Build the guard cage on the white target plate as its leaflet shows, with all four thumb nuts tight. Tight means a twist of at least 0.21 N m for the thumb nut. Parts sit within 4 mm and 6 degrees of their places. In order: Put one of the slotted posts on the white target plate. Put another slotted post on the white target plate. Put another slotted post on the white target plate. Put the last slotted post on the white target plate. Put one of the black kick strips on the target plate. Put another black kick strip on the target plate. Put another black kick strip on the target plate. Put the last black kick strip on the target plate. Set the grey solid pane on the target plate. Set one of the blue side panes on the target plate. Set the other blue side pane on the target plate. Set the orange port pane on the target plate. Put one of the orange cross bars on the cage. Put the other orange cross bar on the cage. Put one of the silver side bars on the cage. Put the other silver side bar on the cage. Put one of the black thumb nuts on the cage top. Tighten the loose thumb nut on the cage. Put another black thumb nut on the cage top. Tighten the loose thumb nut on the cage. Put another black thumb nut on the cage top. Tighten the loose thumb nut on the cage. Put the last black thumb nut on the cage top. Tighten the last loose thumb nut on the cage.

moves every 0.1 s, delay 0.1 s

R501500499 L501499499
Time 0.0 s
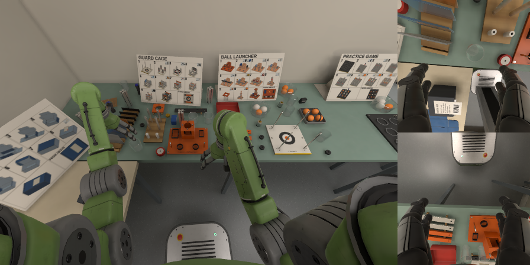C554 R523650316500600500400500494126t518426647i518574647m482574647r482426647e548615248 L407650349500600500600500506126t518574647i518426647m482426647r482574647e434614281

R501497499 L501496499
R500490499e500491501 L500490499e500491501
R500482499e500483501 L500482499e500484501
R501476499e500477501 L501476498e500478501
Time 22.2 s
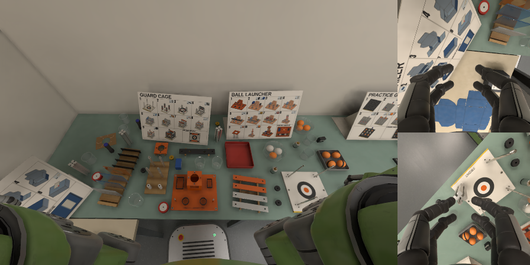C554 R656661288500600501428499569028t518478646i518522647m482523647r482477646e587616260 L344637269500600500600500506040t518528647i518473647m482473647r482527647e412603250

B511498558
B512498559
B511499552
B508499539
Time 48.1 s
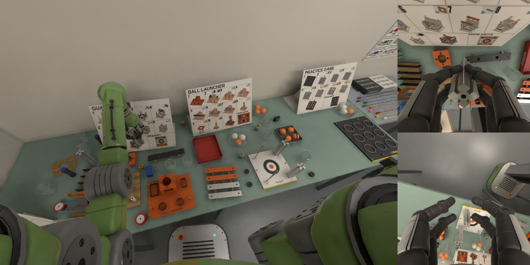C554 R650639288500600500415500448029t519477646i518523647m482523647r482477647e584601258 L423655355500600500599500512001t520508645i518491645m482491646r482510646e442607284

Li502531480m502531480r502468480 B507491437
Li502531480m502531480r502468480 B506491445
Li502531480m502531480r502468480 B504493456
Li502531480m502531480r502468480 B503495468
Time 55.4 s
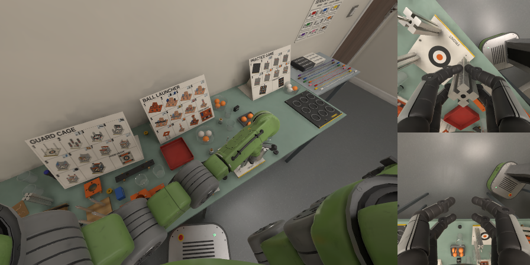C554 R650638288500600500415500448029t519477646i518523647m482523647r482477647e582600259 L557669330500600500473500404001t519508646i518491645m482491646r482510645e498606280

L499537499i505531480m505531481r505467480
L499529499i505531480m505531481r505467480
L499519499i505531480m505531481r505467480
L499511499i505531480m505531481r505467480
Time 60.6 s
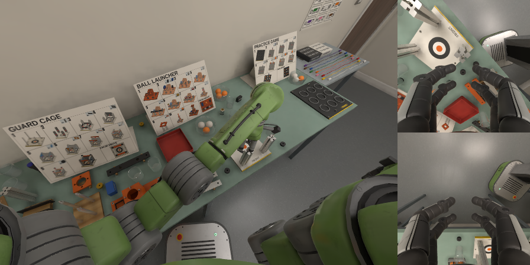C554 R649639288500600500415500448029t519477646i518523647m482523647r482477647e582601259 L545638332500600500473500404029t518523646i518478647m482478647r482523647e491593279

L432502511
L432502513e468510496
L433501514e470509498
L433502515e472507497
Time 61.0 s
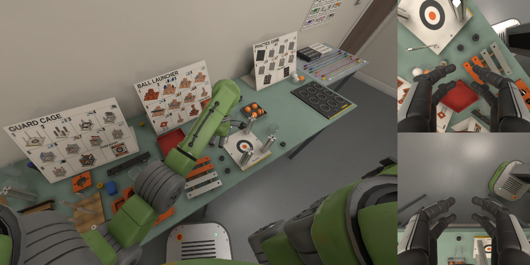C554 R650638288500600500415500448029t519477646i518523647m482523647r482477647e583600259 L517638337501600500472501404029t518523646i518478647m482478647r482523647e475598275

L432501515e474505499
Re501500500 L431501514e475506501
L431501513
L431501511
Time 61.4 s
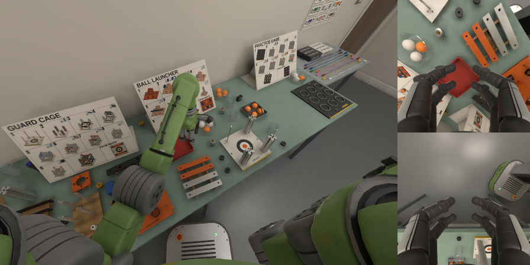C554 R650637288500600500415500448029t519477646i518523647m482523647r482477647e583599259 L488638344501600500473500404029t518523646i518478647m482478647r482523647e463600275

L431501509
L430501506
L430501502
L430501498
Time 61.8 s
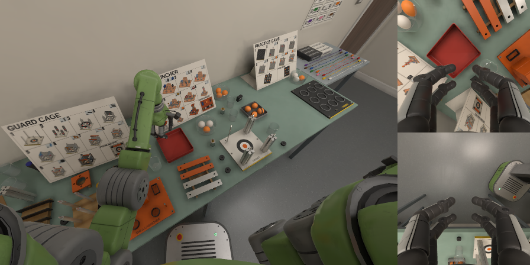C554 R650637288500600500415500448029t519477646i518523647m482523647r482477647e583599259 L462638348501600500473500404029t518523646i518478647m482478647r482523647e453601275

L430501494
L431500490
L433500485
L433501481
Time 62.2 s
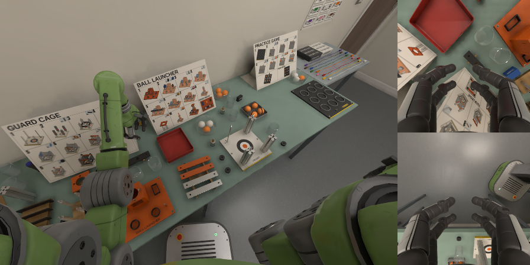C554 R650637288500600500415500448029t519477646i518523647m482523647r482477647e583599259 L433639347501600500473500404029t518523646i518478647m482478647r482523647e443601275

L434501477
L435501474
L437501471
L438501469
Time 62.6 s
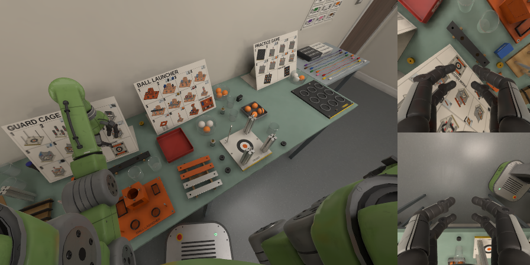C554 R650637288500600500415500448029t519477646i518523647m482523647r482477647e583599259 L401640337501600500472500404029t518523646i518478647m482478647r482523647e433602272

L439501467e477498491
L440500465e476495491
L440501464e475495492
L440502465e473492493
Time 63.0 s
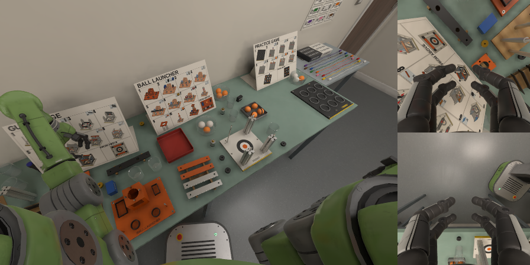C554 R650638288500600500415500448029t519477646i518523647m482523647r482477647e584600259 L374641323501600500472500404029t518523646i518478647m482478647r482523647e422602269

L440501465e469492494
L440501466501500501500e467495495
L439501467
L438500468
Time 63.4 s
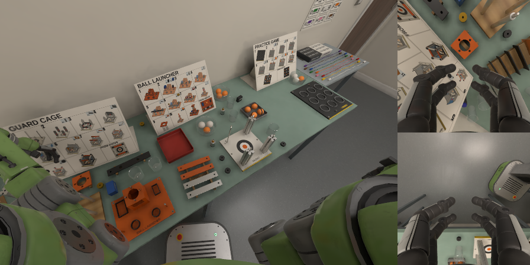C554 R650638288500600500415500448029t519477646i518523647m482523647r482477647e584600259 L348642308501600500472500404029t518523646i518478647m482478647r482523647e409599266

L439501469
L440501472
L448500477
L462499483
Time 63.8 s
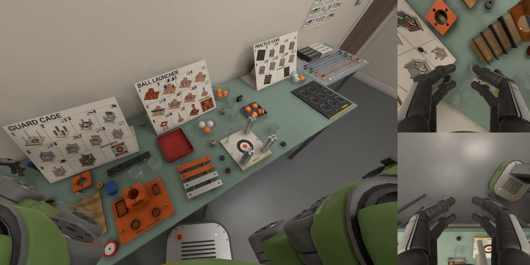C554 R650638288500600500415500448029t519477646i518523647m482523647r482477647e584600259 L322643295502600500472501404029t518523646i518478647m482478647r482523647e390593265

L478499490
L491498497
hold
L501499500
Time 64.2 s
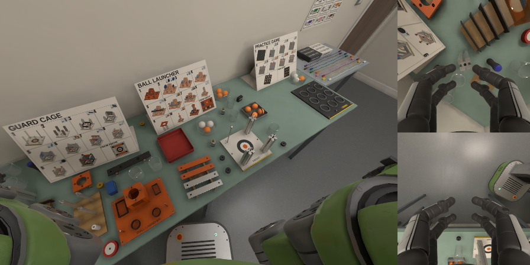C554 R650638288500600500415500448029t519477646i518523647m482523647r482477647e584600259 L311643291501600500472501404029t518523646i518478647m482478647r482523647e382589264

hold
hold
hold
L502500500
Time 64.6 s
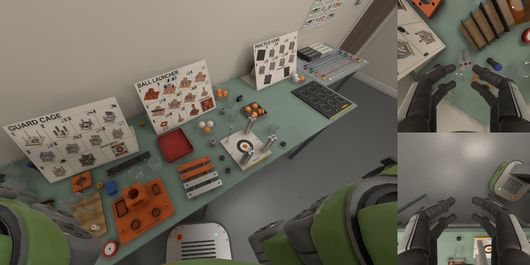C554 R650638288500600500415500448029t519477646i518523647m482523647r482477647e584600259 L310643291500600500472500404029t518523646i518478647m482478647r482523647e382589264

hold
hold
hold
hold
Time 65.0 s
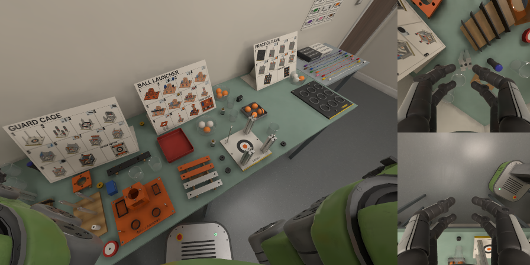C554 R650638288500600500415500448029t519477646i518523647m482523647r482477647e584600259 L311643291500600500472500404029t518523646i518478647m482478647r482523647e382590264

L501496498500507500500
L503495497500515500500
L505499496500525500500
L506507495500531500500
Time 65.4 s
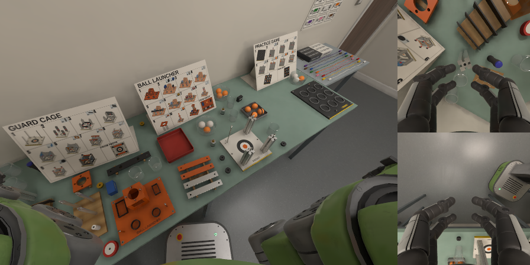C554 R650638288500600500415500448029t519477646i518523647m482523647r482477647e584600259 L312642291500600500458500409029t518523646i518478647m482478647r482523647e383590264

L505520496500527500500
L504532497500519500500
L502538498500509500500
L501539499
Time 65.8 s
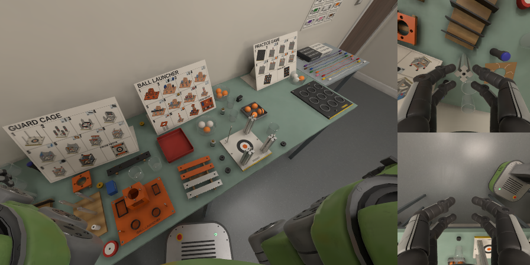C554 R650638288500600500415500448029t519477646i518523647m482523647r482477647e584600259 L313652289500600500429500430029t518523646i518478647m482478647r482523647e384597263

L500529499500500501500
L501517499
L501507499
L501502499
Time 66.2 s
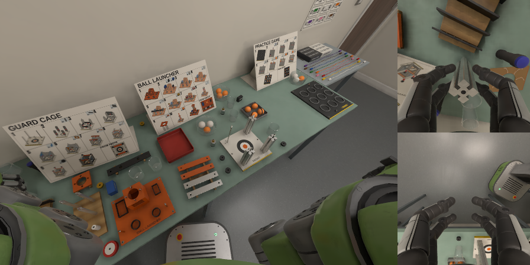C554 R650638288500600500415500448029t519477646i518523647m482523647r482477647e584600259 L313664289500600500428500430029t518523646i518478647m482478647r482523647e385603262

hold
hold
Lt500495500i500505500m500506500r500495500
L501500499
Li500506500m500506500r500495500
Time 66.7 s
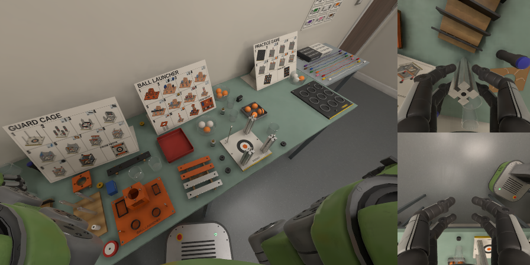C554 R650638288500600500415500448029t519477646i518523647m482523647r482477647e584600259 L313664289500600500429500430025t518520646i518480647m482480647r482521647e385604262

Lt500495500i500506500m500506500r500495500
Li500506500m500506500r500495500
Lt500495500i500506500m500506500r500495500
Lt500495500i500506500m500506499r500495500
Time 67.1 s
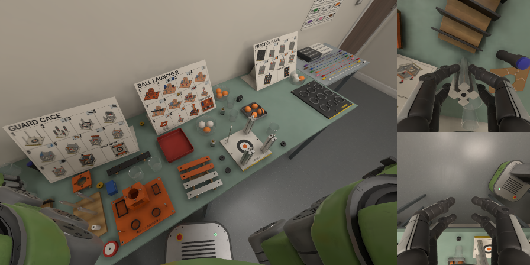C554 R650638288500600500415500448029t519477646i518523647m482523647r482477647e584600259 L313664289500600500429500430012t518515646i518486647m482487647r482515647e386604262

Lt500495500i500506500m500502499r500495500
Lt500496498i500507497m500508497r500493497
L500498499t500488493i500520489m500521489r500480490
L500491499t500480489i500531481m500533481r500470482
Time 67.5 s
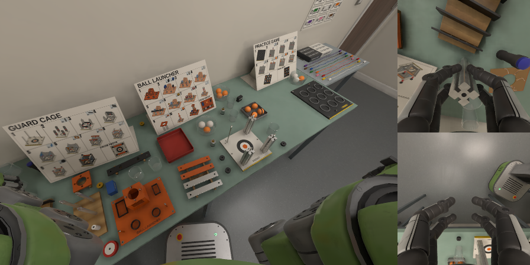C554 R650638288500600500415500448029t519477646i518523647m482523647r482477647e584600259 L313664289500600500429500430007t518512647i518489647m482489647r482512647e386604262

L500479499t500477488i500533479m500534479r500467480
L501462499t499479488i500531480e498488501
L501450499e495482501
L501453499t499480489i500531480r500468480
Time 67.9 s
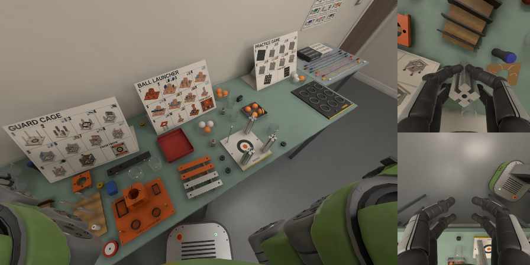C554 R650638288500600500415500448029t519477646i518523647m482523647r482477647e584600259 L313653289500600500429500430002t519510645i518491646m482492646r482511646e386601262

L502463500
L505477502
L509483506500499499500
L520480516500497499500
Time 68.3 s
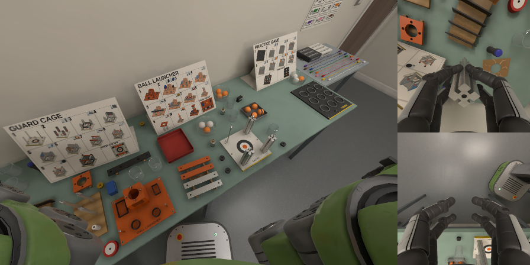C554 R650638288500600500415500448029t519477646i518523647m482523647r482477647e584601259 L314640290500600500429500430002t520509645i518491646m482492646r482511646e385594263

L531471526500496500500
L540468535500495500500
L544467540500494499500
L546469544500494499500
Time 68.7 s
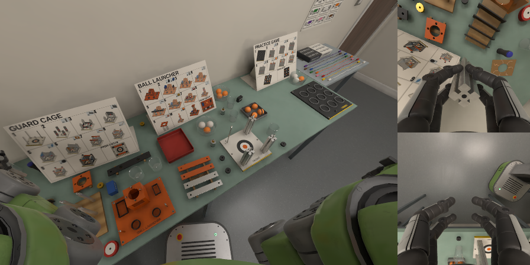C554 R650638288500600500415500448029t519477646i518523647m482523647r482477647e584601259 L326630300499600500433499426002t520509645i518491646m482492646r482511646e393590267

L545473546500495499500
L545477548500496499500
L545479548500496499500e520484523
L548482547500496499500e520489523
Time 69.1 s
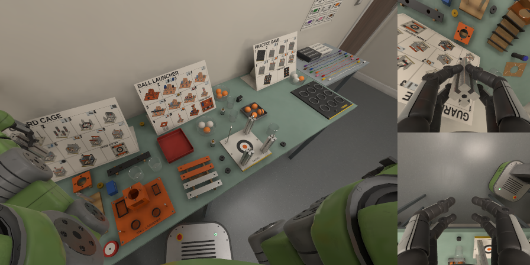C554 R650638288500600500415500448029t519477646i518523647m482523647r482477647e584601259 L348618323499600500439499421002t520509645i518492646m482492646r482511646e403580275

L550486546500496499500
L553491544500497499500
L555495542501497499500t498481489i501531480m501531480r501468480e523499520
L557497538501497499500e524503519
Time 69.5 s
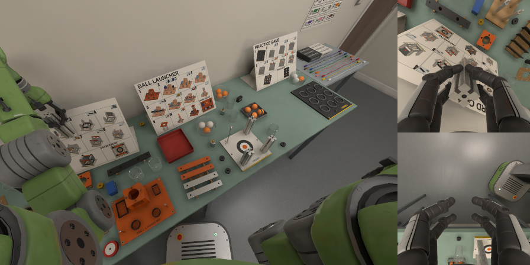C554 R650639288500600500415500448029t519477646i518523647m482523647r482477647e584601259 L370613343499600499444499417002t520509645i518492646m482492646r482511646e413575284

L559499535500497499500i501531480m501531480r501468480e526501517
L560499532501498500500i501531480m501531480r501468480e527500515
L562500528501498500500i501531480m501531481r501468480e528501513
L564499524500497499500i501531480m501531481r501468480e528500512
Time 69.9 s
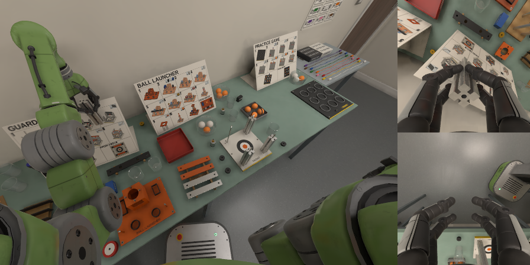C554 R650638288500600500415500448029t519477646i518523647m482523647r482477647e584600259 L396612358499600500447499415002t520509645i518492646m482492646r482511646e424576291

L565499521500497499500i501531480m501531481r501468480e528500511
L566500518i501531481m501531481r501468480e529500508
L566501514501498499500i502531481m502531481r502468480e530501507
L566501509500497499500i502531481m502531481r502468480e530502505
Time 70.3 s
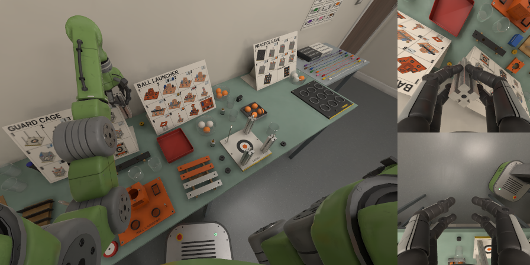C554 R650638288500600500415500448029t519477646i518523647m482523647r482477647e583600259 L424612367499600500450499413002t520509645i518492646m482492646r482511646e437576296

L567501506500497499500i502531480m502531481r502468480e530501504
L568501503500497500500t497481490i502531480m502531481r502468480e530500501
L568502499500497500500i502531480m502531481r502468480e531502500
L567502495500497499500i502531480m502531481r502468480e530504499
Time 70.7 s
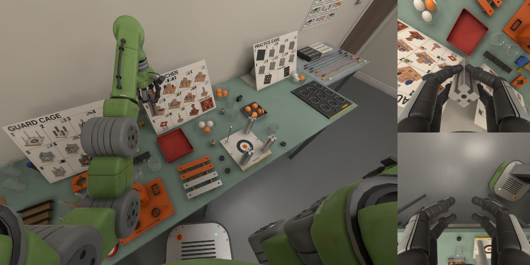C554 R650638288500600500415500448029t519477646i518523647m482523647r482477647e583600259 L454613370499600500455499411002t519509645i518492646m482492646r482511646e450576297

L567502492500497499500i502531481m502531481r502468480e530502498
L567502489500497499500i502531481m502531481r502468480e530500496
Re500499501 L566502487500497499500i502531481m502531481r502467480e530504498
L565503487501496499500i502531480m502531480r502467479
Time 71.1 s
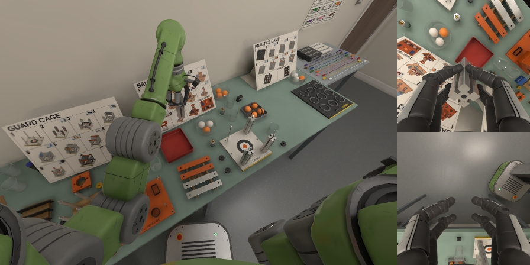C554 R650638288500600500415500448029t519477646i518523647m482523647r482477647e583600259 L481614367499600499458499409002t519509645i518492646m482492646r482511646e464576296

L566504487501495499500i502531480m502531480r502467479
L566504487500495499500i502531480m502531480r502467479
L566504489500495499500i502531481m502531481r502467480
L565504493500494499500i502531481m502531481r502467480
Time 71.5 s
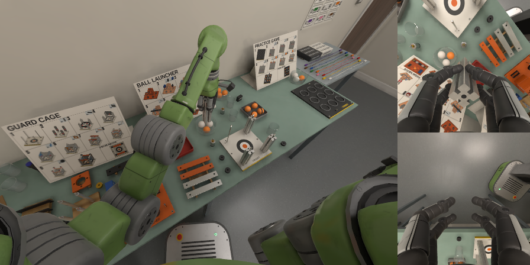C554 R650637288500600500415500448029t519477646i518523647m482523647r482477647e583599259 L510616362499600500465499406002t519509645i518492646m482492646r482511646e478576295

L561504496501494499500i502531480m502531481r502467479
L547503498501495499500i502531480m502531481r502467479
L530503499501496499500i502531480m502531481r502467479
L513504499i502531480m502531481r502467479
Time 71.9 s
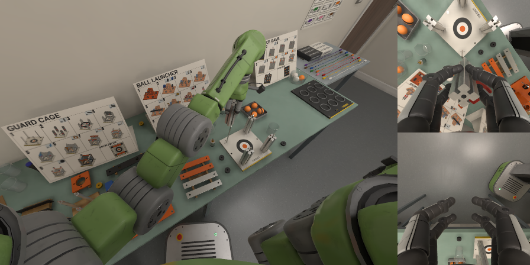C554 R650638288500600500415500448029t519477646i518523647m482523647r482477647e582599259 L537618360499600499474499404002t519509645i518492646m482492646r482511646e492571298

L502505499i502531480m503531481r502467479
Li503531480m503531481r502467479
L498500500i503531480m503531481r503467479
Li503531480m503531481r503467479
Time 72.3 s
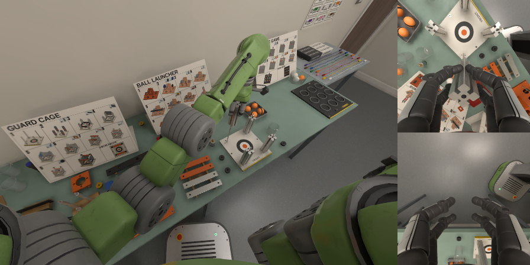C554 R650637288500600500415500448029t519477646i518523647m482523647r482477647e582599259 L540620360500600500475500403002t519509645i518492646m482492646r482511646e494571299

Li503531480m503531481r503467479
Li503531480m503531481r503467479
Li503531480m503531481r503467479
L497499498i503531480m503531481r503467479
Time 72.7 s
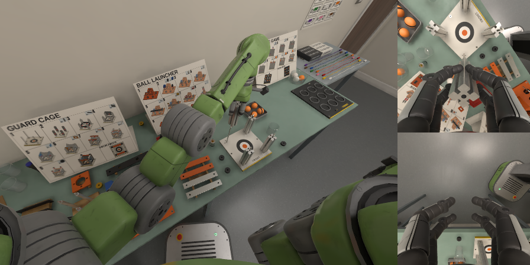C554 R650637288500600500415500448029t519477646i518523647m482523647r482477647e582599259 L540620360500600500475500403002t519509645i518492646m482492646r482511646e494571299

L496498497i503531480m503531481r503467479
Li503531480m503531481r503467479
Li503531480m503531481r503467479
Li503531480m503531481r503467479
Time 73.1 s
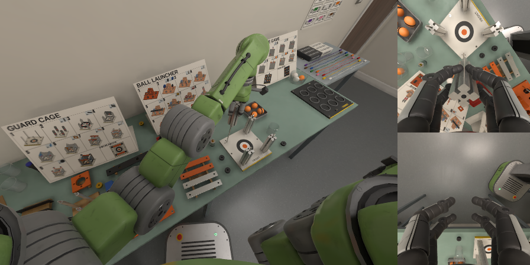C554 R650637288500600500415500448029t519477646i518523647m482523647r482477647e582599259 L539620360500600500475500403002t519509645i518492646m482492646r482511646e494571298

Li503531480m503531481r503467479
L499500499i503531480m503531481r503467479
L499502499501501500500i503531480m503531481r503467479
L499503499i503531480m503531481r503467479e502508500
L499504499501501500500i503531480m503531481r503467479
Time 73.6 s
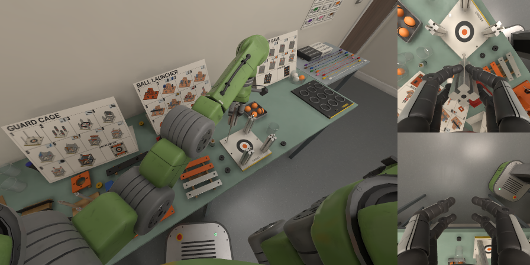C554 R650637288500600500415500448029t519477646i518523647m482523647r482477647e582599259 L539621360500600501474501404002t519509645i518492646m482492646r482511646e494572298

L499505498i503531480m503531481r503467478
L499504498i503531480m503531481r503467478
L499505498i503531480m503531481r503467478
L498505499i503531480m503531481r503467478
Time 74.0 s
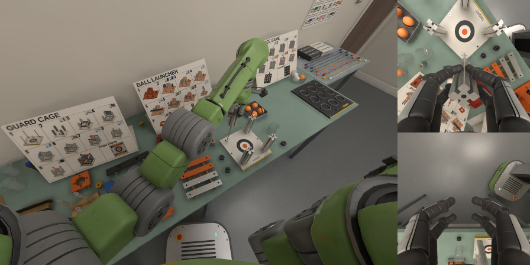C554 R650637288500600500415500448029t519477646i518523647m482523647r482477647e582599259 L540623360500600501473501404002t519509645i518492646m482492646r482511646e494574298

L498504498i503531480m503531481r503467478
L498503497i503531480m503531481r503467478
L499503497i503531480m504531481r503467478
L499502499i504531480m504531481r503467478
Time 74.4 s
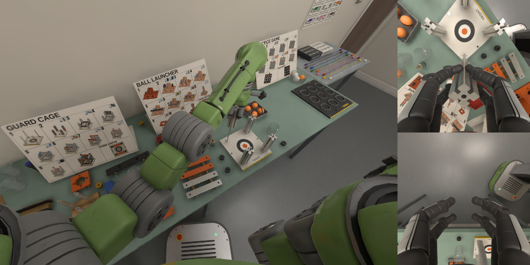C554 R650637288500600500415500448029t519477646i518523647m482523647r482477647e582599259 L539625360500600501473501404002t519509645i518492646m482492646r482511646e494576298

L500502501i504531480m504531481r503467478
L499503500i504531480m504531481r504467478
L499504498i504531480m504531481r504467478
L499501498i504531480m504531481r504467478
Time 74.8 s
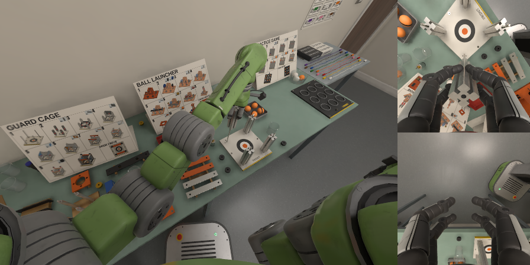C554 R650637288500600500415500448029t519477646i518523647m482523647r482477647e582599259 L539626361500600501473501404002t519509645i518492646m482492646r482510645e494576299

Lt497482490i504531480m504531481r504467478
L498498498i504531480m504531481r504467478
R499499498 Li504531480m504531481r504467478
Li504531480m504531481r504467478
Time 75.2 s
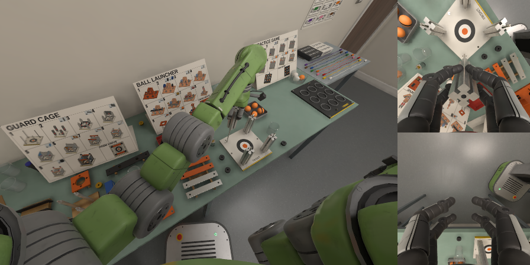C554 R650637288500600500415500448029t519477646i518523647m482523647r482477647e582599259 L539626360500600501473501404002t519509645i518492646m482492646r482510645e494577298

L499502499i504531480m504531481r504467478
L499507499i504531480m504531481r504467478
L499515498i504531480m504531481r504467478
L498522498i504531480m504531481r504467478
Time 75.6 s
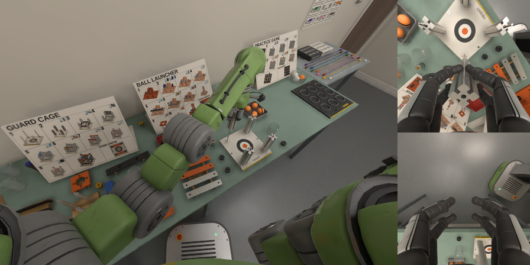C554 R650637288500600500415500448029t519477646i518523647m482523647r482477647e582599259 L539629360500600501473501404002t519509645i518492646m482492646r482510645e494578298

L499531498i504531480m504531481r504467478
L499538498i504531480m504531481r504467478
L499541498i504531480m504531481r504467478
L499541498501500500500i504531480m504531481r504467478
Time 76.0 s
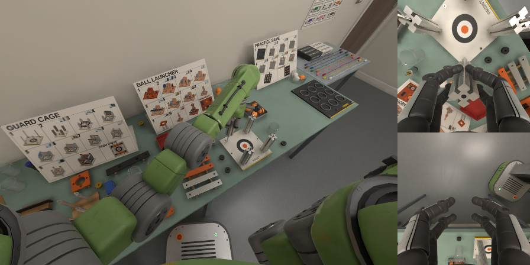C554 R650637288500600500415500448029t519477646i518523647m482523647r482477647e582599259 L539642360500600501473501404002t519509645i518492646m482492646r482510645e494586298

L499536498i504531480m504531481r504467478
L499528499i504531480m504531481r504467478
L499518499i504531480m504531481r504467478
L498511499i504531480m504531481r504467478
